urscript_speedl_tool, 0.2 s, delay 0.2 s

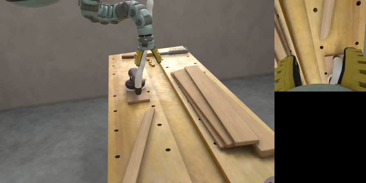R 11 373 1181, 2 100 -7, -100 1 -9, 69. Camera 644, -4 40 92, 99 11 0

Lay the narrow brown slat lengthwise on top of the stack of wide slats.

speedl(in_tool([0.212, 0.047, 0.032, -0.04, 0.38, 0.19]), a=5)
rq_move(56)
